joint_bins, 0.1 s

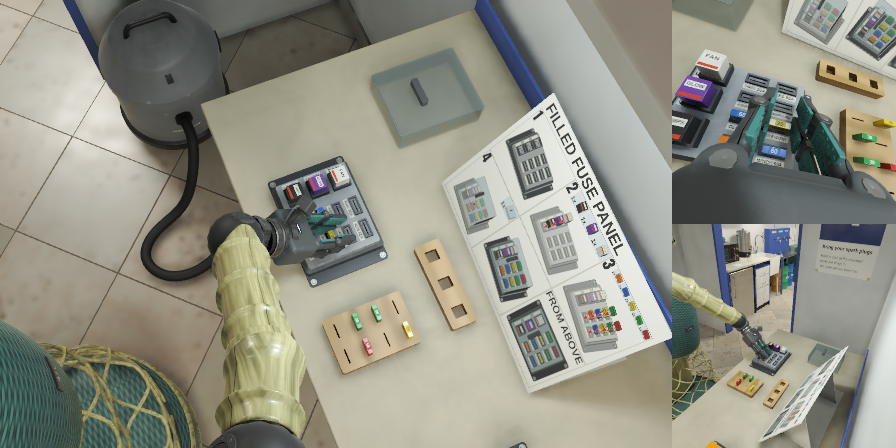R joints 135 14 45 123 61 58 122, 721 8 74, 74 -6 -67, -9 -100 -1, 28. Torso joints 535. Camera 494 -359 1297, 18 29 -94, 88 -47 2

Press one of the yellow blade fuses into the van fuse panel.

128 128 128 128 128 128 128 86 128
